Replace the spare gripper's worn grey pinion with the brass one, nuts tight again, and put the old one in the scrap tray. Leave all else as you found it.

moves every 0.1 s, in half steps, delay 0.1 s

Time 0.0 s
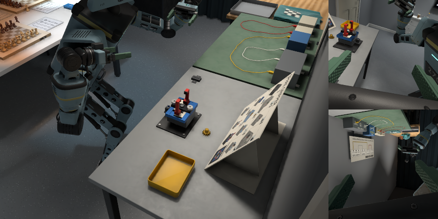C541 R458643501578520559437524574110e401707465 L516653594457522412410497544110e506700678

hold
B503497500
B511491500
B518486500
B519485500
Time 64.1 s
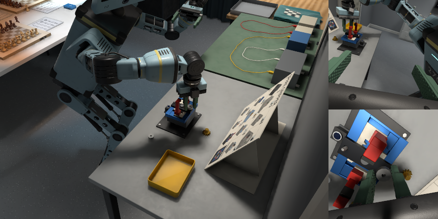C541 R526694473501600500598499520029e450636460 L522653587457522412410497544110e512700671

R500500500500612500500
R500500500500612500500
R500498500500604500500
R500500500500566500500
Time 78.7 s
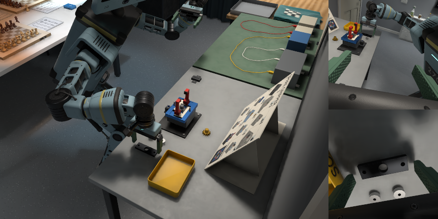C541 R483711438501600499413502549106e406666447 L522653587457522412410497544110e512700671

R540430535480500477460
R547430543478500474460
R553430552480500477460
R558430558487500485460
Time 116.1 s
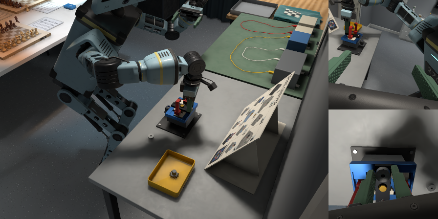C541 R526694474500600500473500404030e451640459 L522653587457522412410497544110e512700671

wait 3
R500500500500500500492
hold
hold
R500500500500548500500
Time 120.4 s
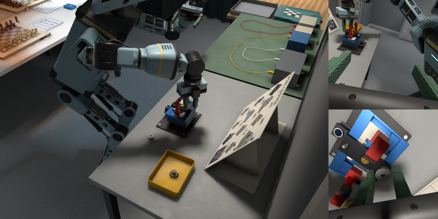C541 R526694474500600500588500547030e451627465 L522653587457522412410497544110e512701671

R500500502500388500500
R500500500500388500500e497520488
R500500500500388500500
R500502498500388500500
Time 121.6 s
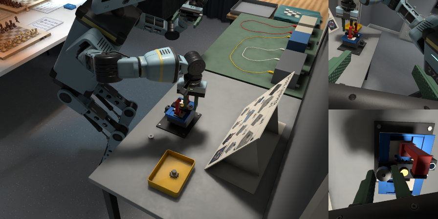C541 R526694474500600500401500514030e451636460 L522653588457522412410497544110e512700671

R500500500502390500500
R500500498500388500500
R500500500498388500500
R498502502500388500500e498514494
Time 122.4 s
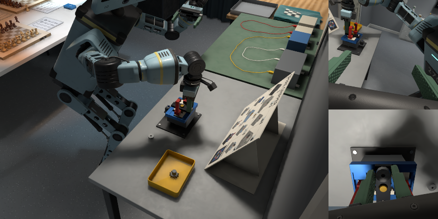C541 R526694474500600500473500404030e451640459 L522653587457522412410497544110e512700671

R500500500500500500488
hold
hold
hold
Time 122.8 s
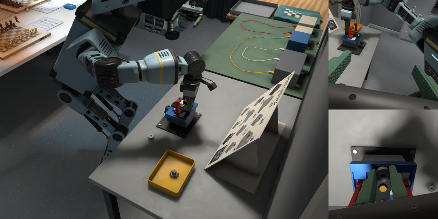C541 R526694474500600500473500404023e451640459 L522653587457522412410497544110e512700671

R500500500500500500492
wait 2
R500500500500546500500
R500500500500594500500
R500500500500612500500e500494502
R500500500500612500500
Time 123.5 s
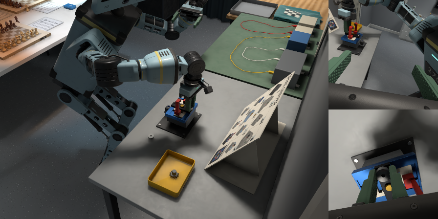C541 R526694474500600500435500424023e451639459 L522653587457522412410497544110e512700671

R500500500500612500500
R500500500500612500500e500490504
R500500500500610500500
R500500500500612500500
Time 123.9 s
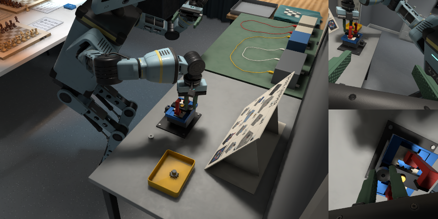C541 R526694474500600500400500498023e451637460 L522653587457522412410497544110e512700671

R500500500500612500500e500490504
R500500500500612500500
R502498500500612500500
R502498500500612500500e500492504
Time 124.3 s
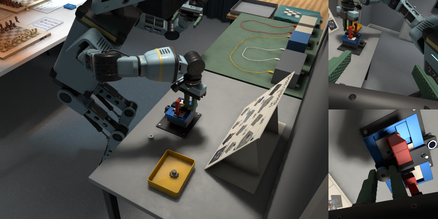C541 R526694474500600500431500573023e450634461 L522653587457522412410497544110e512700671

R502498500500612500500
R502498500500612500500
R502498500500614500500
R502498500500612500500e498488506
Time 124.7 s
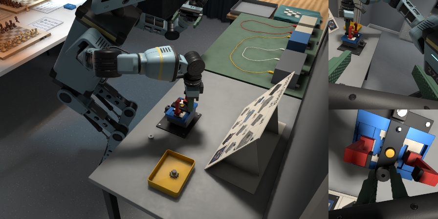C541 R526694474500600500508500600023e450632462 L522653587457522412410497544110e512700671

R502498500500612500500
R502498498500612500500
R502498498500612498500
R502498498500612498500e499482510
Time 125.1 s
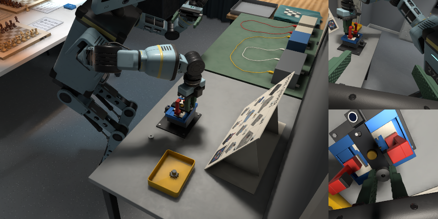C541 R526695474500600500579500561023e451629464 L522653588457522412410497544110e512700671

R502498498500614500500
R502498498500614500500
R502498498500612500500e503480514
R502498498500610500500
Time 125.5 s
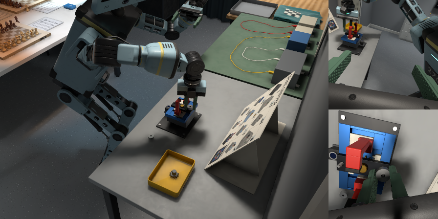C541 R526695474500600500598500481023e451624467 L522653588457522412410497544110e512700671

R502498498500612500500
R502498500500606500500e505482516
R502498498500566500500
R502498498500516500515
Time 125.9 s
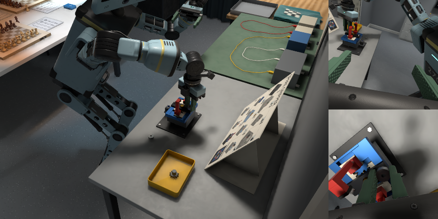C541 R526695474500600500557500418023e452620470 L522653587457522412410497544110e512700671

R502498498498458500507
R502498500500410500500
R500502500500390500500
R498500500500388500500
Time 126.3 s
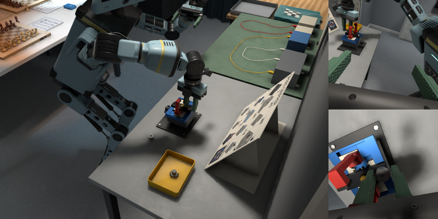C541 R526694474500600500585500447030e452621469 L522653588457522412410497544110e512700671

R498500500500388500500e497524482
R500500500498388500500
R500502500498388500500
R500502500500390500500e499520488
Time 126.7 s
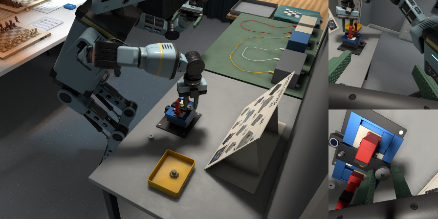C541 R526694474500600500596500527030e451626466 L522653587457522412410497544110e512700671

R500500500500388500500
R500500500500388500500
R500500502500388500500e501518490
R500500500500388500500
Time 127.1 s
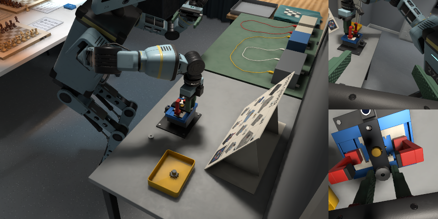C541 R526694474500600500544500590030e450629463 L522653587457522412410497544110e512700671

R500500498500388500500
R500500500500390500500
R498502500500390500500e501518492
R500500500500388500500
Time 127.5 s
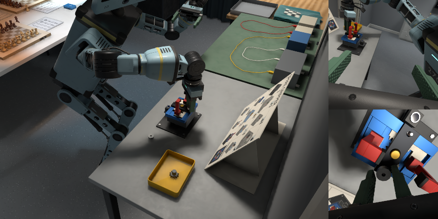C541 R526694474500600500464500593030e450632462 L522653587457522412410497544110e512700671

R500502500500386500500
R500500500500388500500
R500500500500388500500e500514494
R500500500500388500500
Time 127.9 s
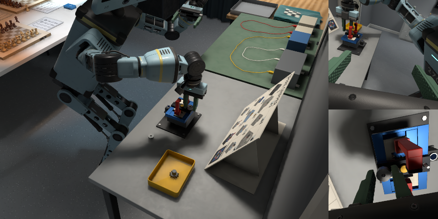C541 R526694474500600500406500535030e451635461 L522653588457522412410497544110e512700671

R500500500500388500500
R500500500500388500500e500510496
R500500500500388500500
R500500500500388500500
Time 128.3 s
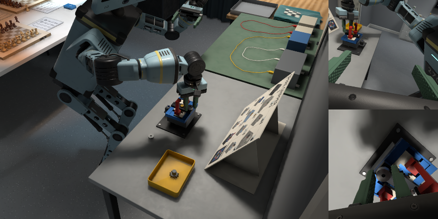C541 R526694474500600500411500453030e451638460 L522653587457522412410497544110e512700671

R500502500500388500500e500512496
R500500500500396500500
R500500500500436500500
R500500500500476500500
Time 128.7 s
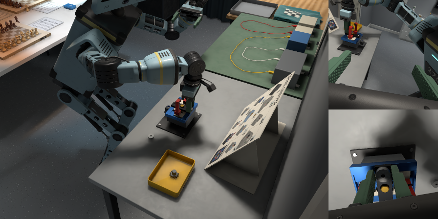C541 R526694474500600500469500405030e451640459 L522653587457522412410497544110e512700671

hold
R500500500500500500488
R500500500500502500500
hold
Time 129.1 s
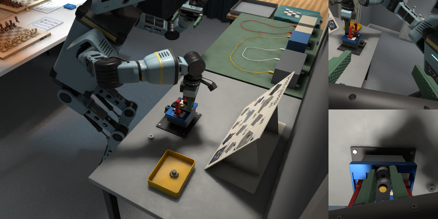C541 R526694474500600500474500404023e451640459 L522653587457522412410497544110e512700671

hold
hold
R500500500500500500492
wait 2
R500500500500546500500
R500500500500592500500e500500500
R500500500500612500500
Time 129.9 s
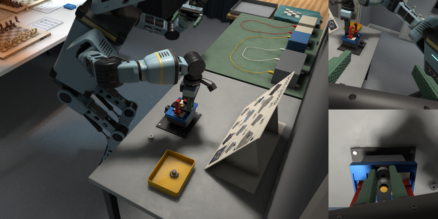C541 R526694474500600500461500408023e451639459 L522653587457522412410497544110e512700671

R500500500500612500500
R500500500500612500500
R500500500500612500500
R500500500500612500500e500494502
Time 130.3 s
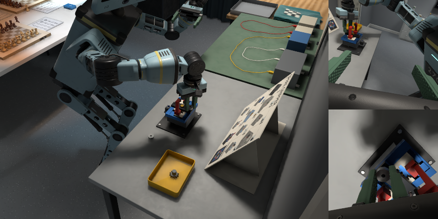C541 R526694474500600500406500467023e451638460 L522653587457522412410497544110e512700671

R500500500500612500500
R500500500500612500500
R502500500500612500500
R502498500500612500500e500492504
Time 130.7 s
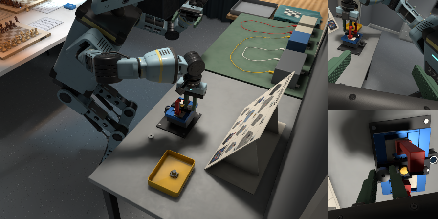C541 R526695474500600500412500548023e450635460 L522653587457522412410497544110e512700671

R502498500500612500500
R502498500500612500500
R502498500500612500500
R502498500500612500500e500488506
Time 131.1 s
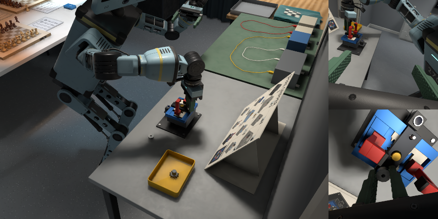C541 R526695474500600500477500597023e450633462 L522653587457522412410497544110e512700671

R502498500500614500500
R502498498500612500500
R502498498500612498500
R502498498500612498500e501486508
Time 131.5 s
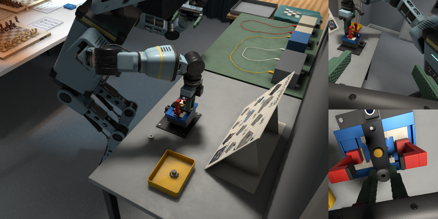C541 R526695474500600500557500582023e451630463 L522653587457522412410497544110e512700671

R502498498500612500500
R502498498500612500500
R502498498500614500500e501482512
R502498498500612500500
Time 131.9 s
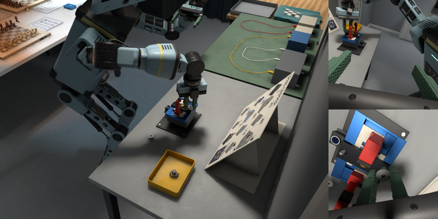C541 R526695474500600500599500513023e451626466 L522653588457522412410497544110e512700671

R502498498500612500500
R502498498500612500500
R502498498500604500500e503480516
R502498498500564500500
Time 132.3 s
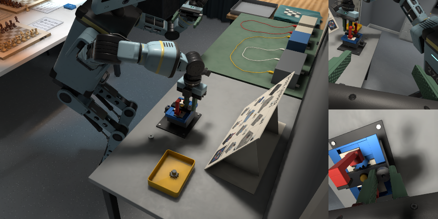C541 R526695474500600500576500435023e451621469 L522653588457522412410497544110e512700671

R502498498500518500514
R502498498498460500507
R502498498498416500500
R498500500500398500500e495524480
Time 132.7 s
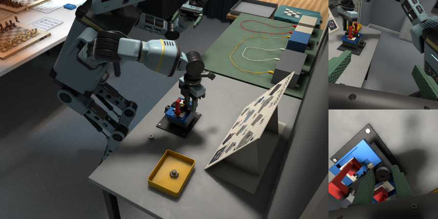C541 R526695474500600500564500423030e452620470 L522653587457522412410497544110e512700671

R498500500500396500500
R500502500500396500500
R500500502500394500500
R500500500500396500500e499522486
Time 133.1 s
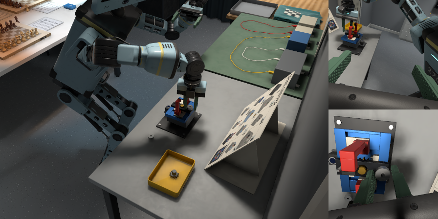C541 R526695474500600500600500490030e451625466 L522653587457522412410497544110e512700671

R500500500500396500500
R500502498500396500500
R500500500498394500500
R500500502500394500500
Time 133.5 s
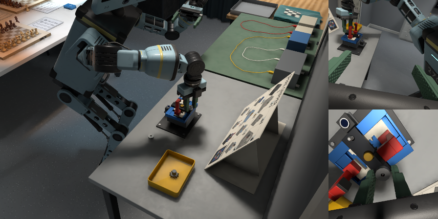C541 R526695473500600500577500563030e450629464 L522653587457522412410497544110e512700671

R500500500500396500500e499518490
R500502498500396500500
R500500500500394500500
R500500500500394500500
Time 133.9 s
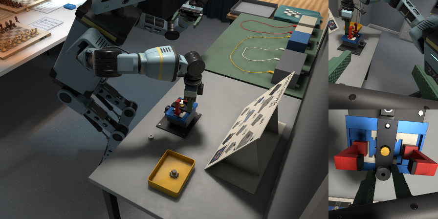C541 R526695474500600500510500599030e450632462 L522653587457522412410497544110e512700671

R500500500500396500500e499516492
R500500500500396500500
R498502500500394500500
R500500502500394500500
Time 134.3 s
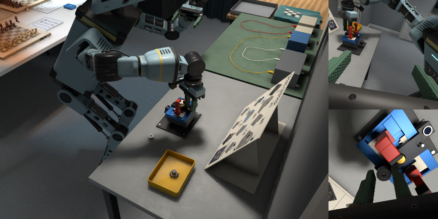C541 R526695473500600500437500577030e451635461 L522653587457522412410497544110e512700671

R500500500500402500500e500516494
R500500500500440500500
R498502500500478500500
hold
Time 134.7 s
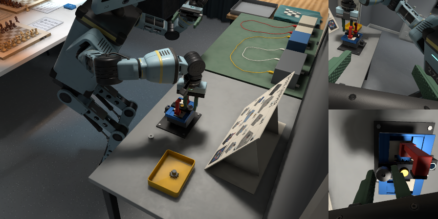C541 R526695474500600500403500523030e451637460 L522653587457522412410496544110e512700671

R500498500500500500488
hold
hold
hold
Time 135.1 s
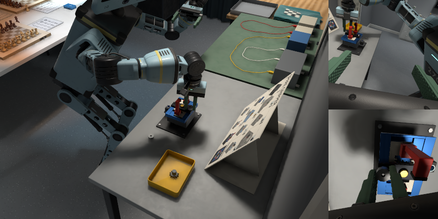C541 R526695474500600500402500521023e450637460 L522653587457522412410497544110e512700671

hold
R500500500500502500492
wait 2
R500500500500540500490
R500500500500582500500
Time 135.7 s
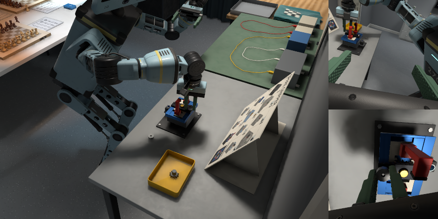C541 R526695474500600500402500522023e450637460 L522653587457522412410497544110e512700671

R502500500500600500500
R502500500500600500500
R502500500500600500500e500496502
R502500500500600500500
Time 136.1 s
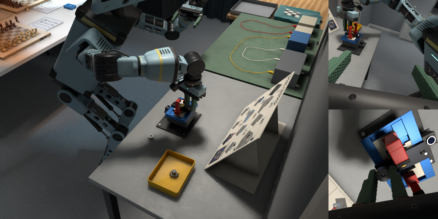C541 R526695474500600500437500578022e450634461 L522653587457522412410497544110e512700671

R502500500500600500500
R502500500500598500500
R502500500500600500500
R502500498500600500500
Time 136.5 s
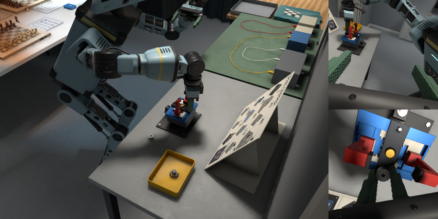C541 R526695474500600500506500600022e450632462 L522653587457522412410497544110e512700671

R502500498500600500500e498492504
R502500498500600500500
R502500498500600500500
R502500498500598500500
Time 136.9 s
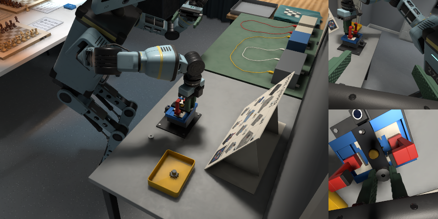C541 R526695474500600500573500569022e451629463 L522653588457522412410497544110e512700671

R502500498500598500500
R502500498500600500500e501488508
R502500498500600500500
R502500498500598500500
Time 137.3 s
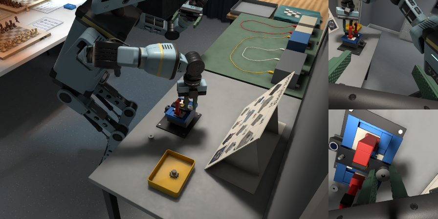C541 R526695474500600500600500502022e451626466 L522653588457522412410497544110e512700671

R502500498500590500500
R502500498500578500500
R502498498500560500500
R502498498500544500500e502494504
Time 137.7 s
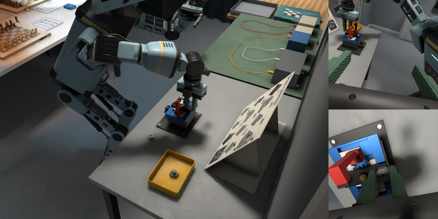C541 R526695474500600500580500440022e451622468 L522653588457522412410497544110e512700671

R502498498500532500500
R502498498500520500500
R502498498498510500500
hold
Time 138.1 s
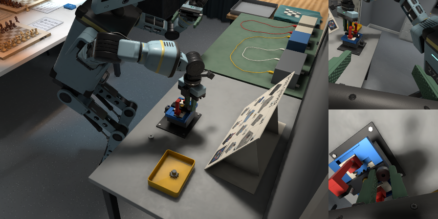C541 R526695474499600500564501423022e452621469 L522653587457522412410497544110e512700671

R502498500500504498500
hold
hold
R502498498500502500514
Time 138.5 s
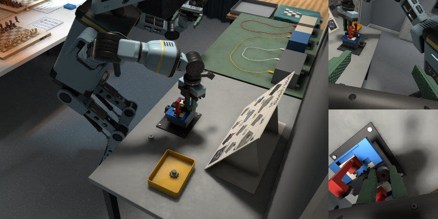C541 R526695474500600500563500422022e452621469 L522653587457522412410497544110e512700671

R502498498500502500510
hold
R500502502500500500500
R500498502
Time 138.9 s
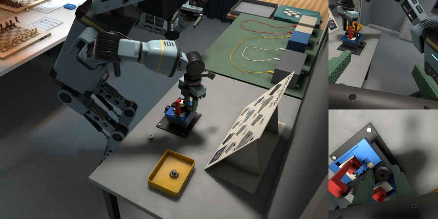C541 R526695473500600500562500422032e452621469 L522653587457522412410497544110e512700671

R500486500
R500468498500498500500
R501452492498492498500
R501442482496480496500
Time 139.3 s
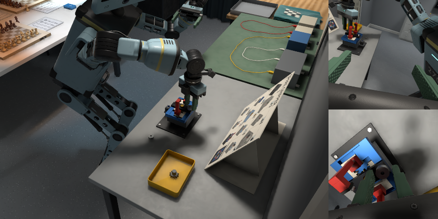C541 R526691473500600500563500422032e451620470 L522653587457522412410497544110e512700671

R499446462491456491500
R494462441485432487500e460510473
R484484435479416489500e447524460
R470504438475408490500
